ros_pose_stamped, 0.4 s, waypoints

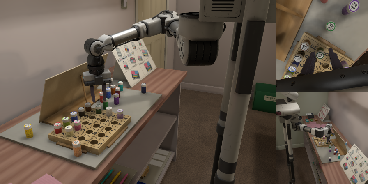R 645 -62 99, -1 -1 -100, -79 -62 1, 36. Base. Camera 188 767 525, 29 -87 -39, -95 -31 -1
pose: {position: {x: 0.6450, y: -0.0619, z: 0.0992}, orientation: {x: 0.900, y: -0.436, z: -0.001, w: 0.005}}
gripper: {position: 0.0362}
base: {forward: 0.0000, left: 0.0000, turn_left: 0.000}

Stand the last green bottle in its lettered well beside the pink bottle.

pose: {position: {x: 0.6525, y: -0.1344, z: 0.0846}, orientation: {x: 0.900, y: -0.437, z: -0.001, w: 0.005}}
base: {forward: 0.0000, left: 0.0001, turn_left: 0.000}
